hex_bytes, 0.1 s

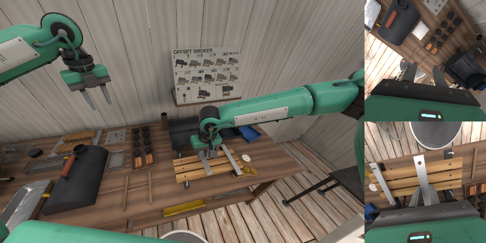R 91 466 304, 0 100 -1, -98 0 -22, 21. L -291 239 371, 0 100 0, 72 1 69, 42. Base. Head 6 41. Camera 675, 0 66 75, 100 0 0

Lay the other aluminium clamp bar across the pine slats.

81D9247F77F780D7F1FF58008008008008008009DF800800800800800
